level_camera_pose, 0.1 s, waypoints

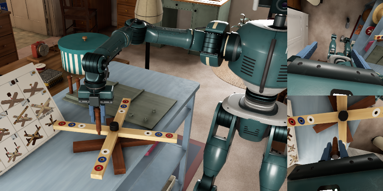R -144 579 838, 0 100 0, 100 0 -2, 23. L 509 340 720, 0 100 0, -90 0 44, 110. Base. Camera 1604, 1 50 87, 100 -2 0
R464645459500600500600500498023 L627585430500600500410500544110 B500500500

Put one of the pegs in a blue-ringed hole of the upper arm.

R467644445501600500597500526001
